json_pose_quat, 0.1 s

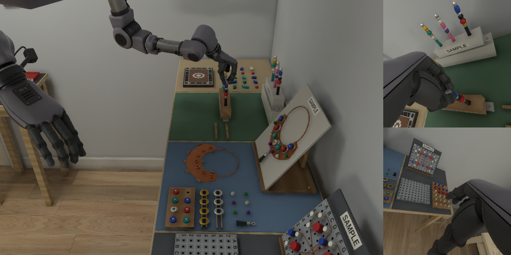R 430 -400 373, 0 0 -100, 100 0 0, 96, tips 15 -12 123, 26 105 124, 5 106 125, -16 106 122, -40 102 103. L 431 429 159, -1 0 -100, -53 -85 1, 6, tips 15 -35 124, 21 -56 125, 5 -56 125, -12 -41 57, -27 -39 52. Base. Camera 942 -742 777, -42 72 -55, 87 49 -1
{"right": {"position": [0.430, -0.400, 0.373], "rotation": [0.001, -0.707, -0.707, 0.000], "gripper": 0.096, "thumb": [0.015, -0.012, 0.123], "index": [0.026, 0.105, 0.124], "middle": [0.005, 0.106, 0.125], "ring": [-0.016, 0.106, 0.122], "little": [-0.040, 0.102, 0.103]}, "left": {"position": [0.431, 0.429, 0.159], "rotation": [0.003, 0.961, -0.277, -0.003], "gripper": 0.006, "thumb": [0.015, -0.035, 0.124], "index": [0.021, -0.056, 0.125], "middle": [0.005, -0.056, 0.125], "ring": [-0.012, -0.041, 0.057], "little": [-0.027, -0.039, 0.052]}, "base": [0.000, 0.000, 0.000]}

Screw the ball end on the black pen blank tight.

{"right": {"position": [0.430, -0.399, 0.373], "rotation": [0.000, -0.707, -0.707, 0.000]}, "left": {"position": [0.430, 0.430, 0.159], "rotation": [0.003, 0.878, -0.479, 0.000], "gripper": 0.000, "thumb": [0.016, -0.048, 0.120], "index": [0.020, -0.048, 0.122], "middle": [0.005, -0.050, 0.122], "ring": [-0.011, -0.041, 0.057], "little": [-0.027, -0.040, 0.051]}}
